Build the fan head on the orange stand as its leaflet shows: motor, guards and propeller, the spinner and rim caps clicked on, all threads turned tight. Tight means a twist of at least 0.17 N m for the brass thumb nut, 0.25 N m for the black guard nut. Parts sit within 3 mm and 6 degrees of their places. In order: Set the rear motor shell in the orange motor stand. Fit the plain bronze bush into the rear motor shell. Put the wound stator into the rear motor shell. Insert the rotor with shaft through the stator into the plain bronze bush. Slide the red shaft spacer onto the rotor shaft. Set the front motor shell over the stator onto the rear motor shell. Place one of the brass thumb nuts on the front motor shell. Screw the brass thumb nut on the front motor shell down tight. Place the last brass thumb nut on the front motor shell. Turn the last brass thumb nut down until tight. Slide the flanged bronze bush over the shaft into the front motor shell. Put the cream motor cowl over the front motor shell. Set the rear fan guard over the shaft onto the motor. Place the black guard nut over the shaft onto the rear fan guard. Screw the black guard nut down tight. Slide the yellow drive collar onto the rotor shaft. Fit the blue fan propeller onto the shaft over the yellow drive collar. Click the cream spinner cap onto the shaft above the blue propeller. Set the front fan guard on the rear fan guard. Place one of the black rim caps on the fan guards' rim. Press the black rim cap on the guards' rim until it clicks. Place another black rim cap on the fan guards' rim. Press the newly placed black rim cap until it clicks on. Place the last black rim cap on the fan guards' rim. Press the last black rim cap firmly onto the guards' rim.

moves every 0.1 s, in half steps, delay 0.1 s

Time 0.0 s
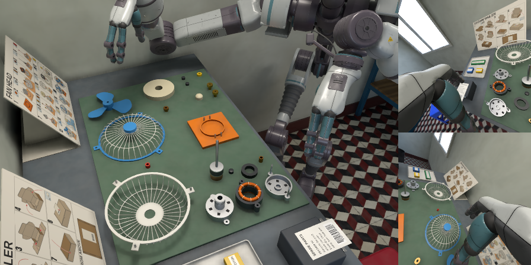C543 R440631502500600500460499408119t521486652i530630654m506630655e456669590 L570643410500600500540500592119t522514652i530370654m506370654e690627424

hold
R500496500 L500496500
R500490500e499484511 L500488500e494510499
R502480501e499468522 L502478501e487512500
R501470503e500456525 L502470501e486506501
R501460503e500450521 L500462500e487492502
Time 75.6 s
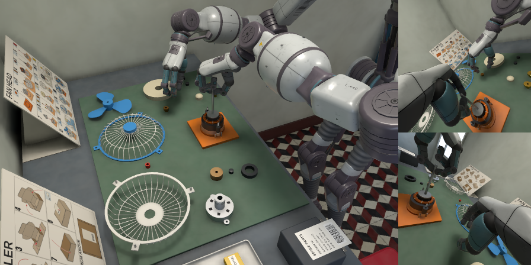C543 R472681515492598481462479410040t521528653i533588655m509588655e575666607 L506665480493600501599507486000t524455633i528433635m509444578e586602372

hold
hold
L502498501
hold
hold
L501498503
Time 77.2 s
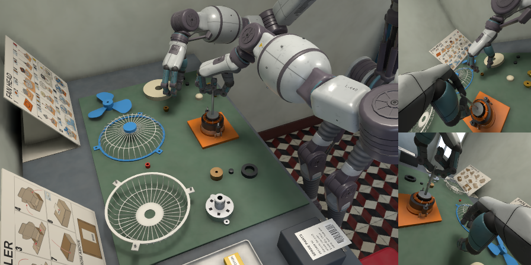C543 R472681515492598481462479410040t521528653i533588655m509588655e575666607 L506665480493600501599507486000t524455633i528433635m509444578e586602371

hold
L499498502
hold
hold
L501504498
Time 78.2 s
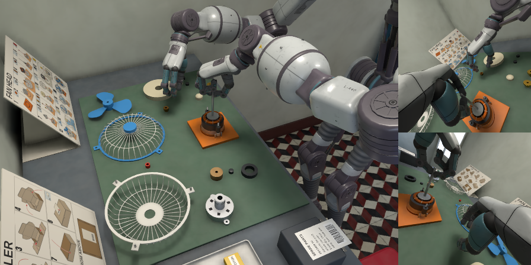C543 R472681515492598481462479410040t521528653i533588655m509588655e575666607 L506667480493600501599507486000t525455633i528433635m509444578e586602372

hold
L500502500499500502500
L500506500
L502510501
L500512500502500501500
L500508500
hold
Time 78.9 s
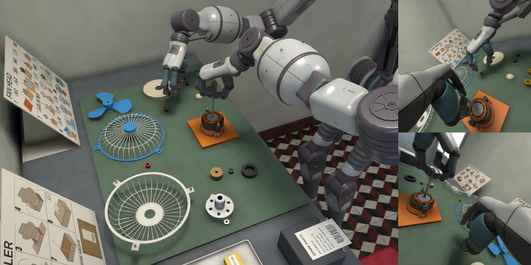C543 R472681515492598481462479410040t521528653i533588655m509588655e575666607 L506669481492600501599508486000t525455633i528433635m509444578e586604372

hold
hold
L500500500t502494497i500506497
Lt501498499i500502499
Lt500501500i501500500
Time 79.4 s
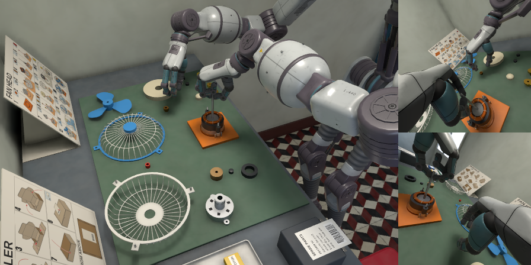C543 R472681515492598481462479410040t521528653i533588655m509588655e575666607 L505670480492600501599508486000t525455633i528433635m509444578e587605372

Li500499500
Lt500501500
Li500499500
Lt500503499i500497499
Lt500507499i499490499m500501504
Lt500509501i498488500m500500507
Lt500506501i499492501m500500507
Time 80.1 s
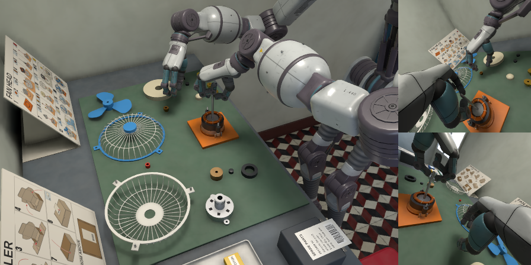C543 R472681515492598481462479410040t521528653i533588655m509588655e575666607 L505670480492600501599508486006t524462632i527425634m509445581e587605372

Lt500501501m499500508
Lm499500507
Lm500501506
Li499500500
hold
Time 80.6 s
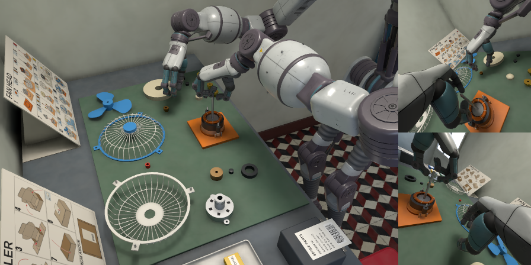C543 R472681515492598481462479410040t521528653i533588655m509588655e575666607 L505670480492600501599508486012t524464633i526419635m509446592e587605372

hold
L500482500
L496466498500498500500t500502500i500498500
L481458485500490500500t500503500i500497500e489472499
L461470470499480497500
L440492455499470497500
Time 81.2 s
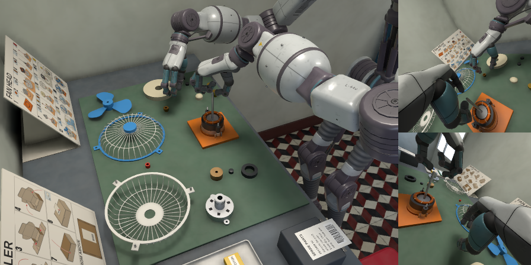C543 R472681515492598481462479410040t521528653i533588655m509588655e575666607 L503663478492600501599508491015t524466633i526417635m509446593e586602372

L427514445500464496500e486506518
L421530440500462496500e484512521
L420534442499462497500e481514526
L423542441499462497500e480522530
L422542442498462499500e479522532
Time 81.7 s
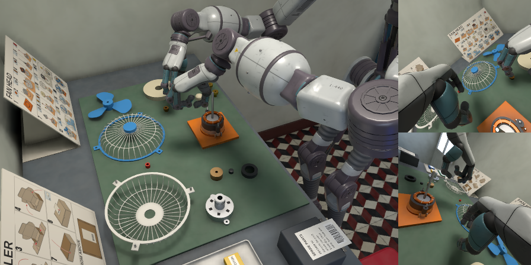C543 R472682515492598481462479410040t521528653i533588655m509588655e575666607 L485669464496600500597504522016t524467633i526416636m509446593e582603376

L421544440498462499500e476522537
L421546440498462499500e474522540
L421548440501460498500e474522545
L424550443501462498500e471522550
L429546446500466500500e473520551
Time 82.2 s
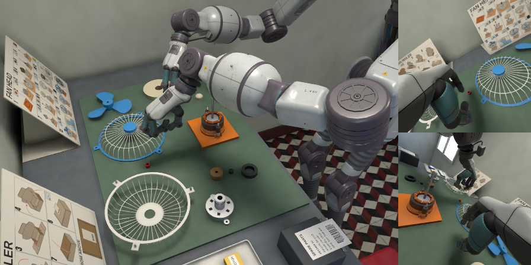C543 R472681515492598481462479410040t521528653i533588655m509588655e575666607 L466680448500600500584500554016t524467633i526416636m509446593e576608385

L437544453499470502500e474518549
L453538466499476502500
L471530478499484502500
L486516488
hold
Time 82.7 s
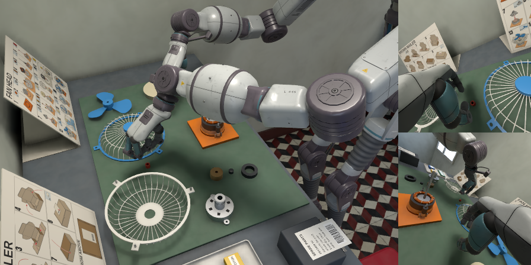C543 R472682515492598481462479410040t521528653i533588655m509588655e575666607 L453689438500600501571499570016t524467633i526416636m509446593e570612396

L500500500
hold
hold
hold
L500512500
L500528500
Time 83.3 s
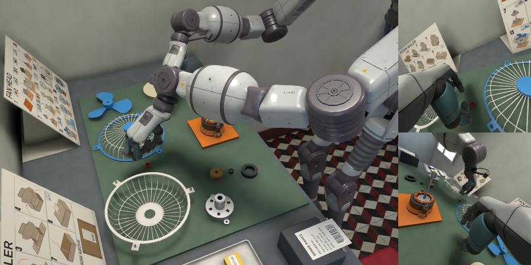C543 R472681515492598481462479410040t521528653i533588655m509588655e575666607 L453689438499600500571500570016t524467633i526416636m509446593e569613396

L500546500
L500554500
L500554500500500500500e499520515
L500546500
L500536500
